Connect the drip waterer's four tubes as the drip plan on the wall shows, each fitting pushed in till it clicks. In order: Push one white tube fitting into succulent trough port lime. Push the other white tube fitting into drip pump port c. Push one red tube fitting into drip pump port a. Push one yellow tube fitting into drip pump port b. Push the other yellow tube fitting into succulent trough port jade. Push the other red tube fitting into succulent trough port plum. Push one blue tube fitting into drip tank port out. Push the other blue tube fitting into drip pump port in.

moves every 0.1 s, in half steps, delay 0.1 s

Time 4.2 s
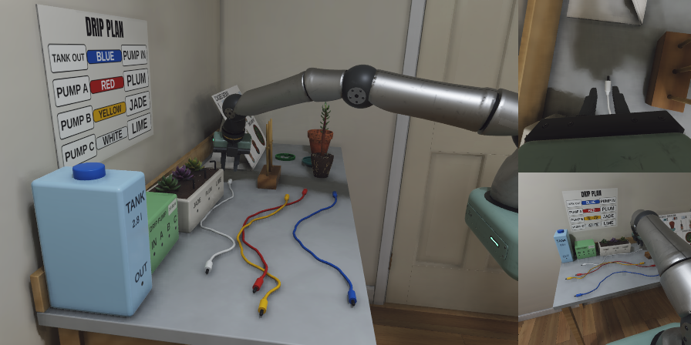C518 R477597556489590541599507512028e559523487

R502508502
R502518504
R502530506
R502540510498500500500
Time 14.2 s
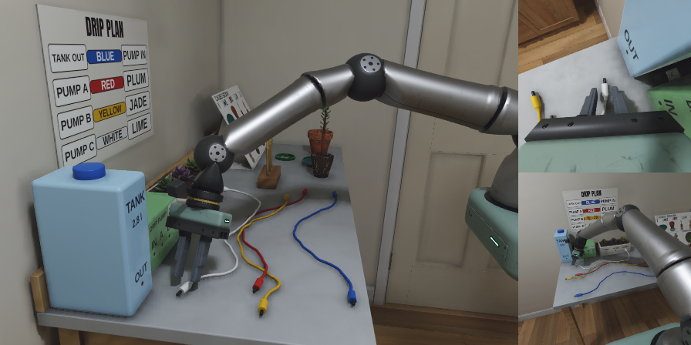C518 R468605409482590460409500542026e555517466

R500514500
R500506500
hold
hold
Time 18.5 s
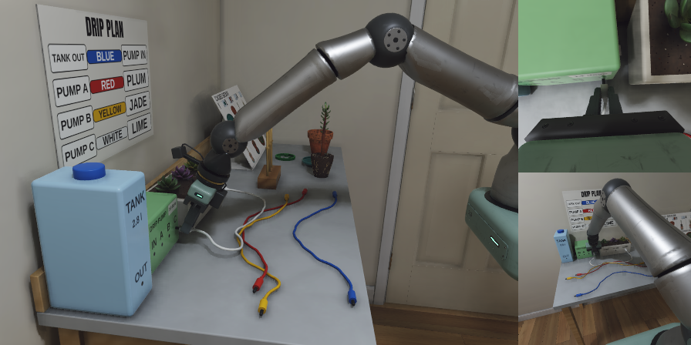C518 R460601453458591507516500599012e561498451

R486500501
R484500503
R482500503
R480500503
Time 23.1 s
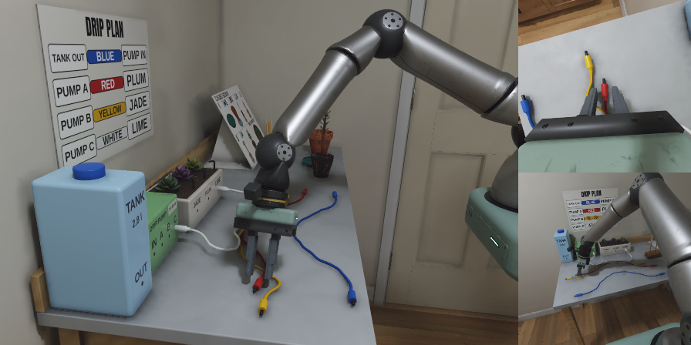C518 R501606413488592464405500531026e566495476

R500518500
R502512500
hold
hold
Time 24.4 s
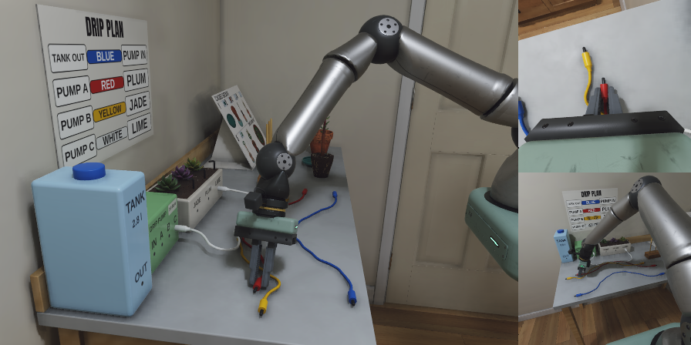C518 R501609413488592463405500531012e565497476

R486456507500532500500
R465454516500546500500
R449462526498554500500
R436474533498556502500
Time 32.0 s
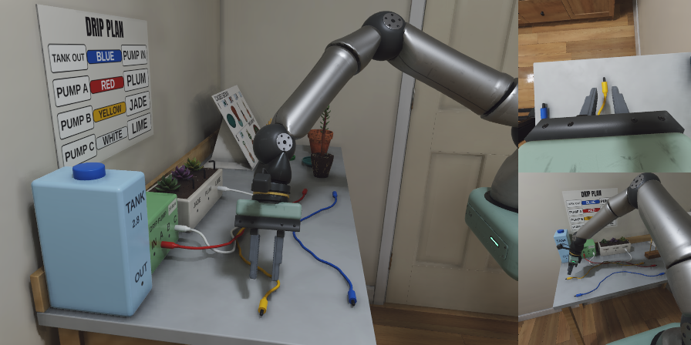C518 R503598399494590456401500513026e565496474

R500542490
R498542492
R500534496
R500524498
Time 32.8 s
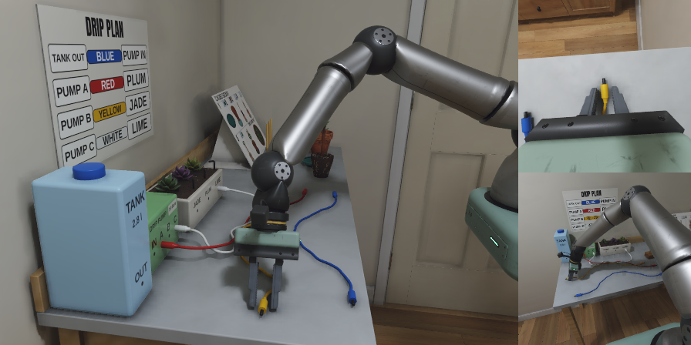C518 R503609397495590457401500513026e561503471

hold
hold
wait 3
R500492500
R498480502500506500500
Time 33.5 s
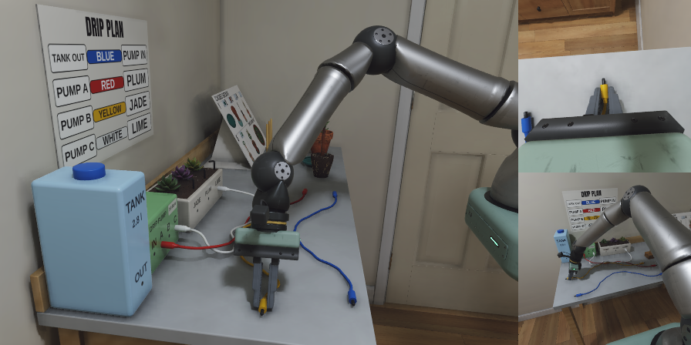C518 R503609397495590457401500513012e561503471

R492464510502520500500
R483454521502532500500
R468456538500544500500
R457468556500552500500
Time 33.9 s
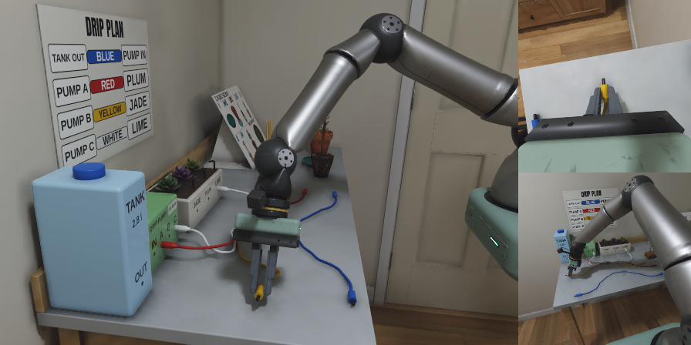C518 R501602399489591459404500527012e564495470

R451478566502554500500
R447486569502556500500
R445492569500556500500
R445496569500556500500
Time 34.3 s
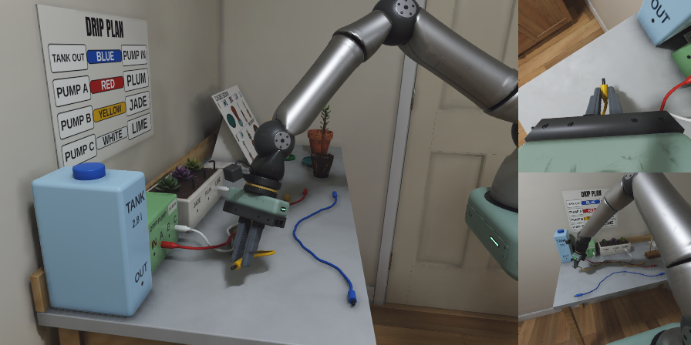C518 R491597413474591467422500563012e568487467

R447502569502556500500
R445504567502556500500
R443506565502554500500
R443508561502554500500
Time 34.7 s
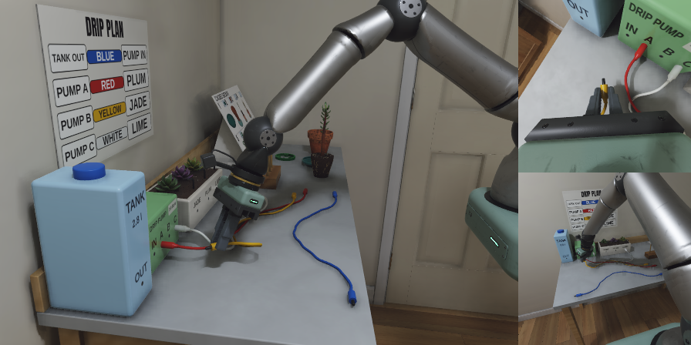C518 R479597428463591481456501590012e568486460

R449512552502556500500
R454514542502556500500
R460512530500548500500
R469512519500538498500
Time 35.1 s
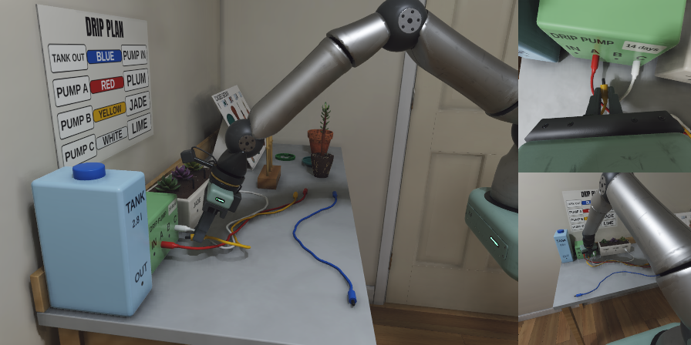C518 R468599440459591499497500600012e564492448

R478508509500524500500
R486504503502510500500
R494502504
R498500500500500500500
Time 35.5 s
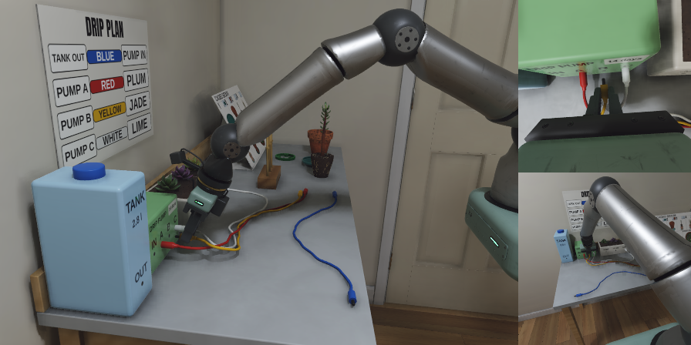C518 R462601443460591507516500599012e562498442

hold
hold
hold
R496502502
R492502504500500502500
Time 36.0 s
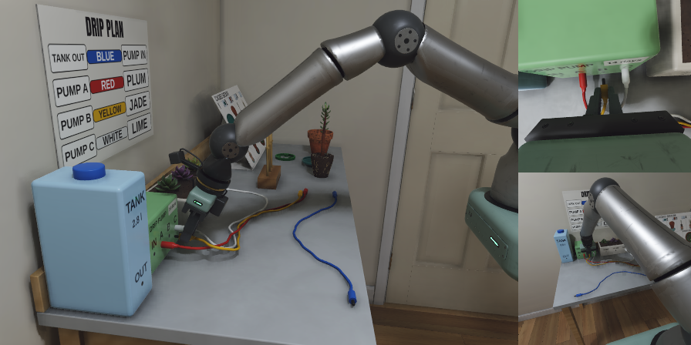C518 R462601443460591507517500599012e561498442

R490502504
R490500504
R490500504
R490500502
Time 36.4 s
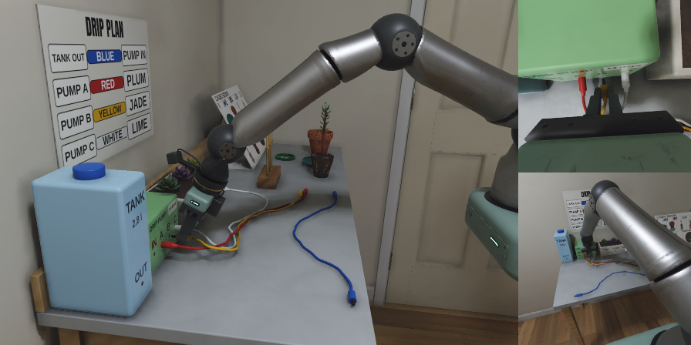C518 R460601443459591507517500599012e561499442

R490500502
R488500501
R486500503
R484500503
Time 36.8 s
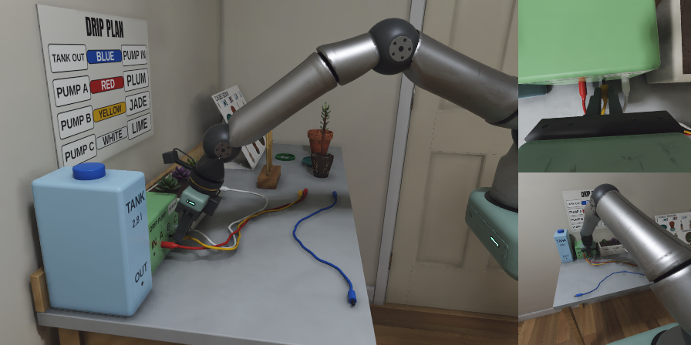C518 R458601444460591507517500599012e560501443

R484500503
R482500503
R480502503
hold
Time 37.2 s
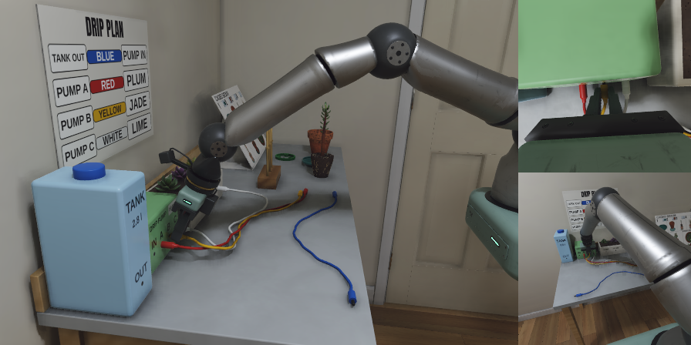C518 R457601444460592507517500599012e559503443

hold
R492500502
R496500502
R498500500
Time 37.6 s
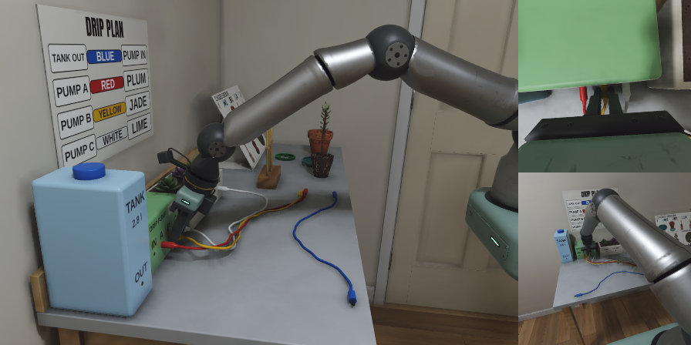C518 R456601444460591507517500599012e559504443

R500500500
hold
R502500500
hold
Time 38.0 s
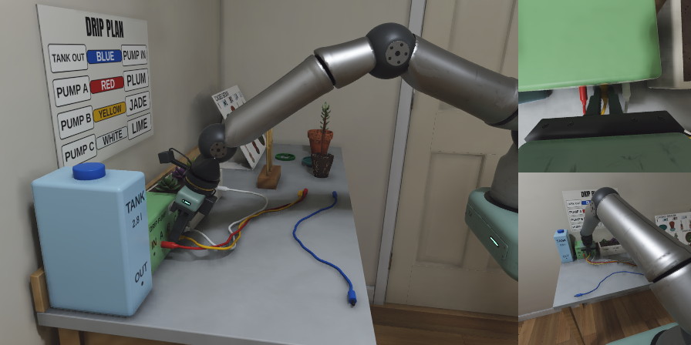C518 R456601444459591507517500599012e559503443

hold
R502500500500500500514
hold
hold
hold
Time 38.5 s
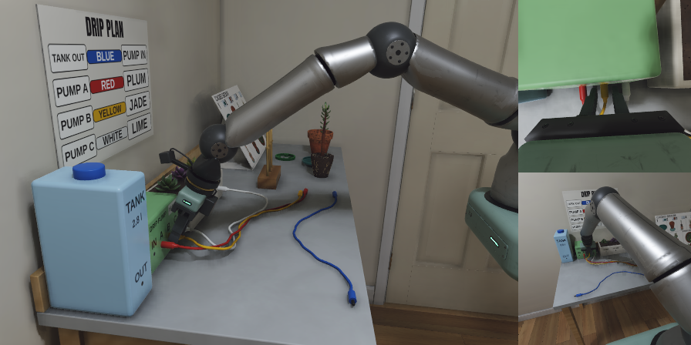C518 R456601444459591507517500599026e559503443

R502498500
R508486500
R520476507500502500500
R539468528500508500500
R558468551500520500500
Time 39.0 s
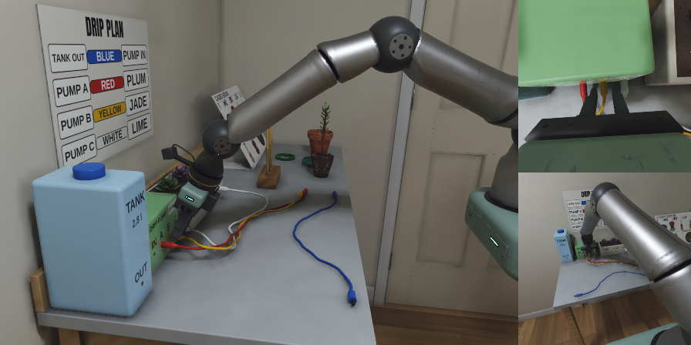C518 R459598444459591507517500599026e561499443

R572474574502536498500
R580484590502546498500
R579490598502552498500
R579494602502556496500
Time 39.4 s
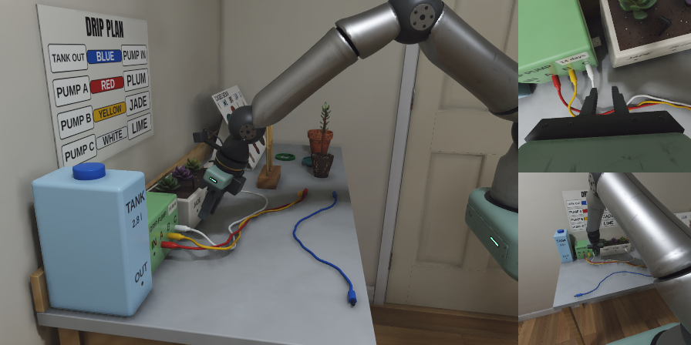C518 R474593459462591517540499592026e568486442

R579496600502556496500
R579498600502556498500
R577500600502556498500
R577500600502556496500
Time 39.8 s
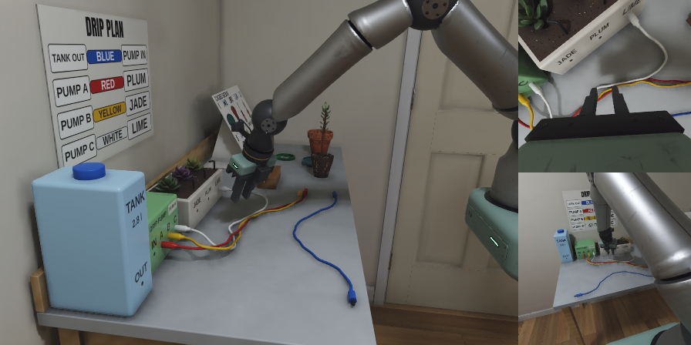C518 R491592482474591532574498567026e573481439

R577502602502556496500
R577504600502556496500
R577504598500556496500
R577506598500554496500
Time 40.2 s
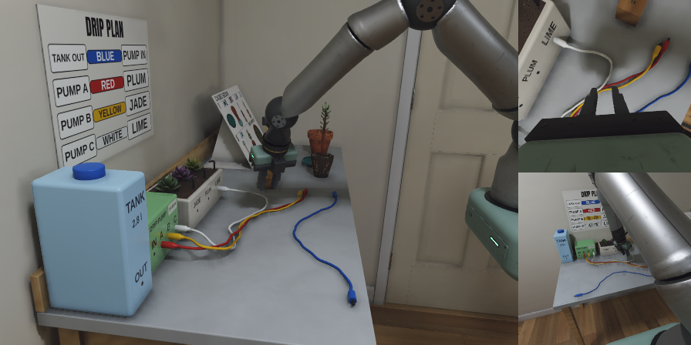C518 R509592504492591540595496530026e572481440

R575508596500552496500
R568508587500548498500
R556508575500534498500
R543510558500520498500
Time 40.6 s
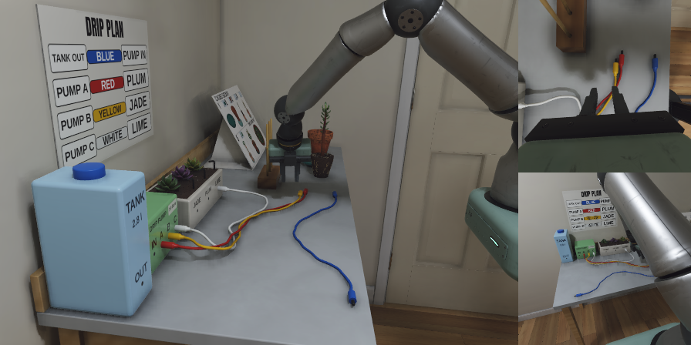C518 R525594524510591540599494490026e569485448

R526512537
R513512519
R504508506500500500500
hold
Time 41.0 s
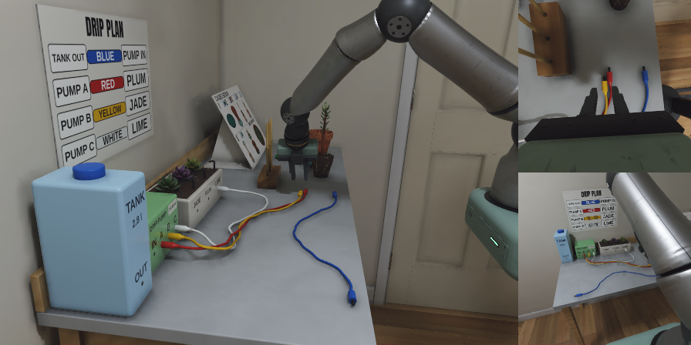C518 R532596533514591539598493482026e567487454

R500500500
hold
hold
R500508502
R502518502502500500500
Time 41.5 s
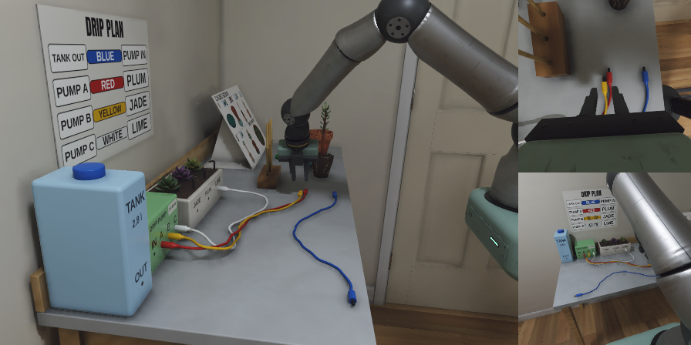C518 R532596533514591539598493481026e567487454

R502532504
R504540504
R504540506
R502534502
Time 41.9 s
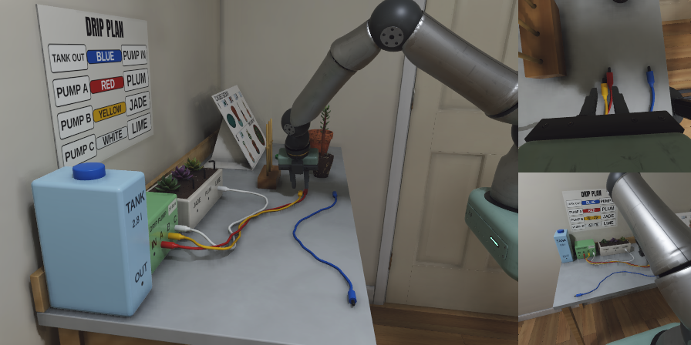C518 R533604534514591539598493481026e565491455

R500524500502500500500
R500514502
hold
hold
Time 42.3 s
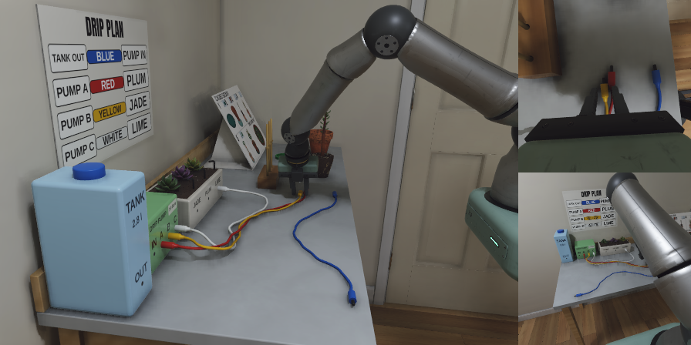C518 R533608535514591540598493481026e563494456

R500500500500500500474
hold
hold
hold
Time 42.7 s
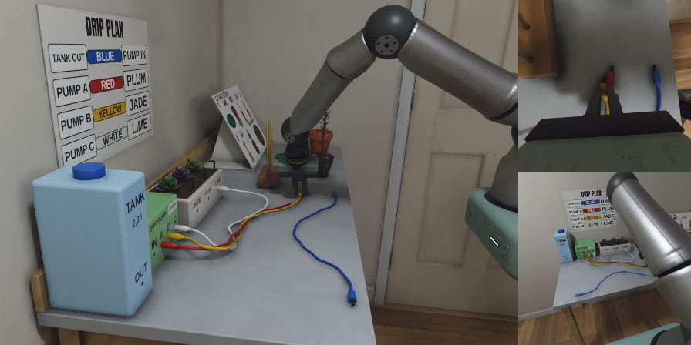C518 R533608535514591540598493481012e563494456

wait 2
R496498500500500502500
R492496500500500504500
R484494501500500504500
R478494503502500506500
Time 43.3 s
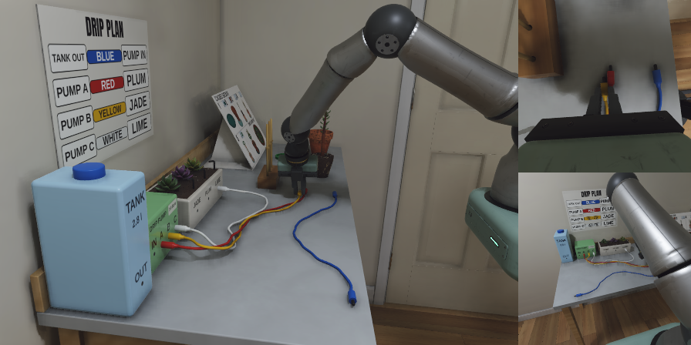C518 R532608534513591540598494481011e563494456

R476498503502500506500
R480504501502500506500
R488508501
R494506500500500504500
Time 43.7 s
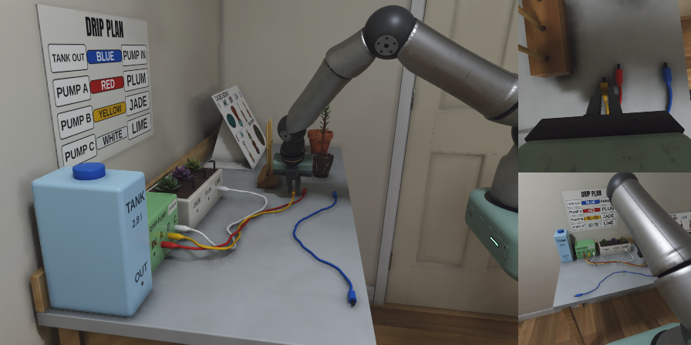C518 R528607535509591541598499481011e563495456

R496504500
R496504500500500502517
hold
hold
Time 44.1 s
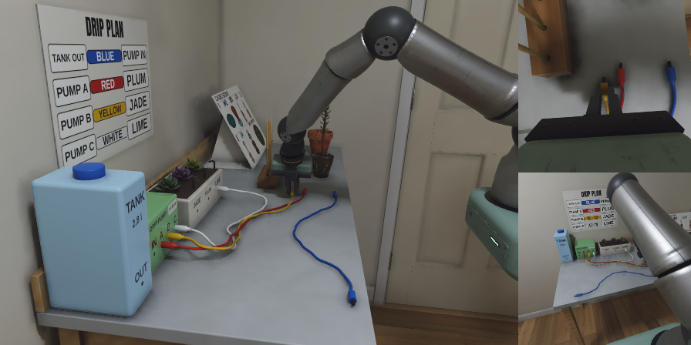C518 R527608535508591541598500481020e562495456

hold
hold
hold
hold
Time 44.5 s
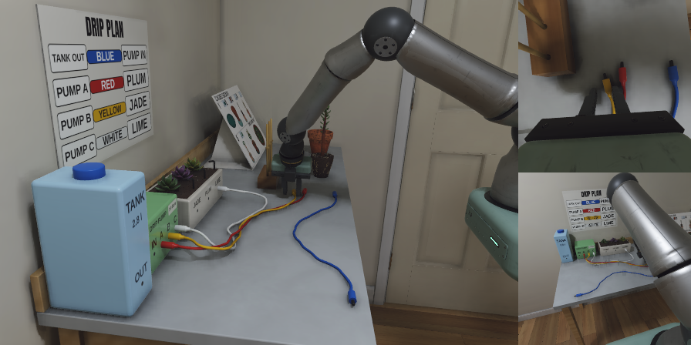C518 R526608535508591541598500481028e562495456

R502502502500492500500
R502502504500482500500
R504504506498480500500
R502504506498482500500
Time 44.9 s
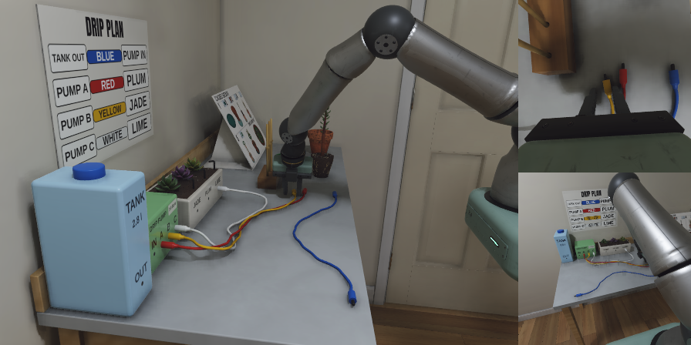C518 R527609536505591542599500487028e563494457

R500502504500488500500
hold
hold
R500500500500500500471
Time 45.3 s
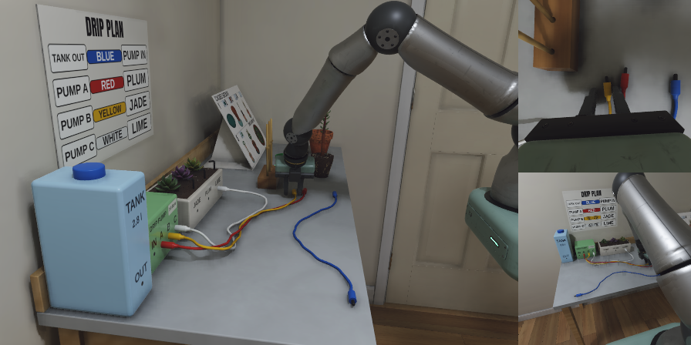C518 R527609536501591541600500496028e564492460

hold
hold
hold
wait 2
R500488500500498500500
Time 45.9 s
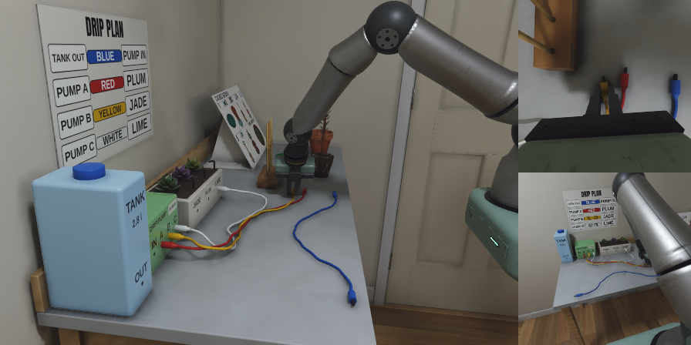C518 R527609536501591541600500496012e564492460

R496472494500494500500
R481458475500482500500
R464450452500468500500
R448458425500456500500
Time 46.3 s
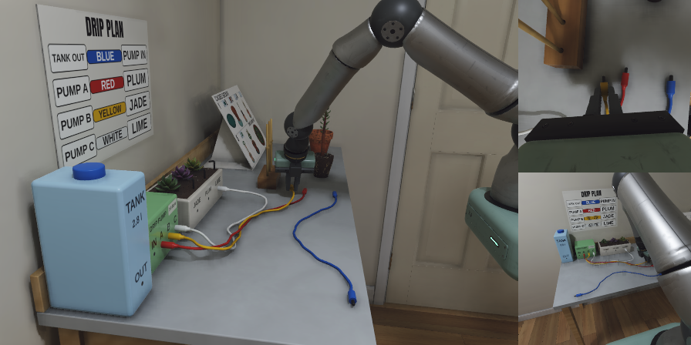C518 R525604534498591541600500503012e567488458

R433472407500448500500
R425486400500444500500
R423492398498444500500
R421496398498444500500
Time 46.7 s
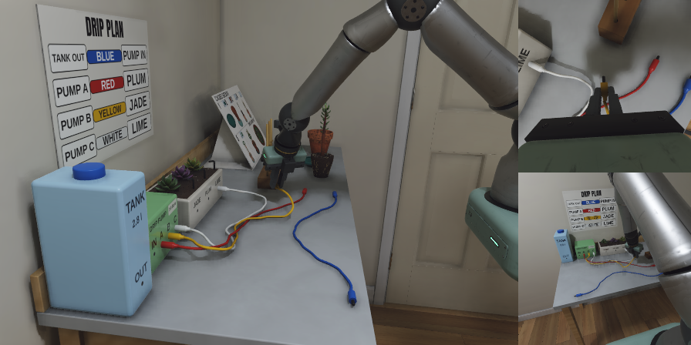C518 R511597515483591538592500540012e572481452

R421500398500444500500
R421506402500444500500
R420508408500444502500
R424512422498444502500
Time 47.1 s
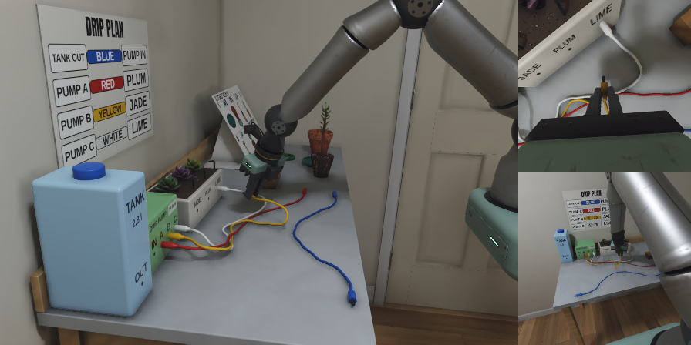C518 R494597493470591528566499575012e572481451

R431512435498446500500
R442514455500452500500
R451514472500462502500
R466510490498476502500
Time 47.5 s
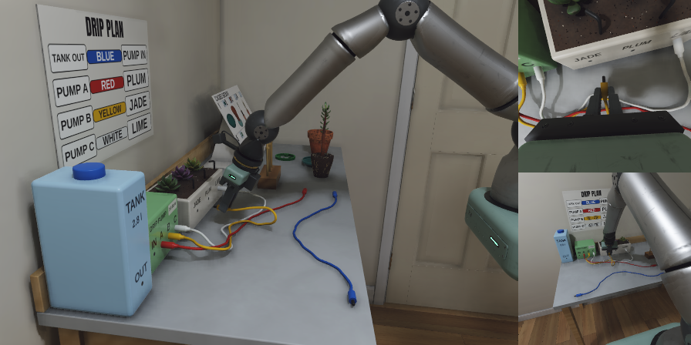C518 R478599479461591513531499595012e568486459

R478506499498490500500
R490502502
hold
R500500500
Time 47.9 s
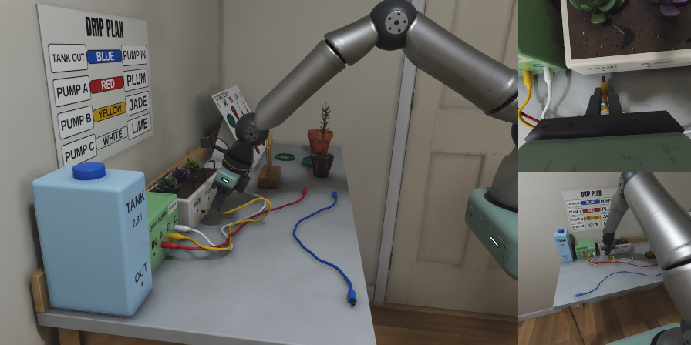C518 R473601477460591508520500598012e566490464

hold
hold
hold
R498500502
R494500502500498502500
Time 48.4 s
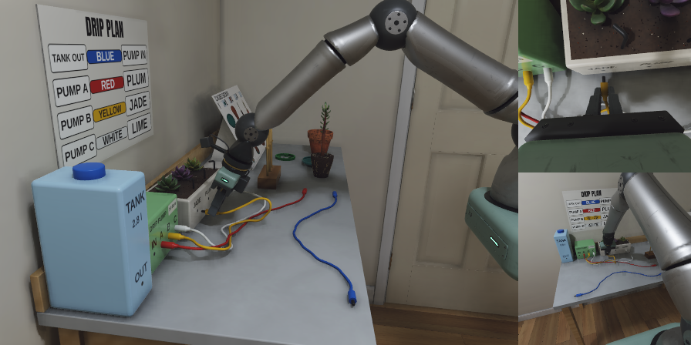C518 R473601477460591508521500598012e566490464

R490502502
R490502502
R490500502
R490498504
